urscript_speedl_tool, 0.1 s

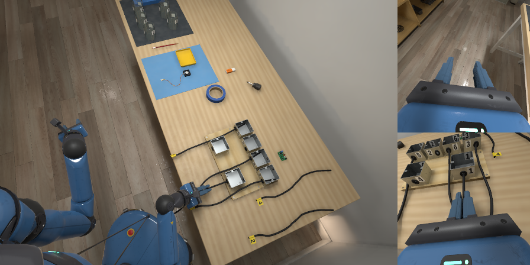R 99 987 169, 78 51 36, 42 1 -91, 7. L -507 886 421, -46 57 68, 83 0 56, 48. Base. Camera 1048, 6 91 41, 100 -6 0

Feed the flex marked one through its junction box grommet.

speedl(in_tool([-0.024, 0.007, 0.036, 0.04, 0.06, -0.02]), a=5) # right
rq_move(255) # right
speedl(in_tool([0.000, 0.000, 0.000, 0.00, 0.00, 0.00]), a=5) # left
rq_move(124) # left
set_base([0.000, 0.000, 0.00])
